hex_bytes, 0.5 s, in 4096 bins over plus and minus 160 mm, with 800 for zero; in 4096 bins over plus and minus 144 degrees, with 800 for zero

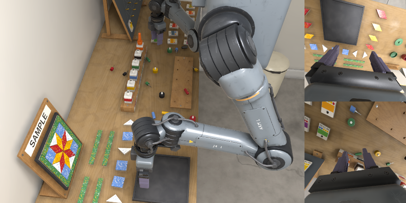R 28 1004 1349, 0 100 0, 52 0 -86, 45. L -16 910 519, 0 100 0, -11 0 -99, 94. Base. Camera 1119, 0 74 67, 100 0 0

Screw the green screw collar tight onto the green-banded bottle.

BEE7F5AA38007FA941865800800800800800800000800800800
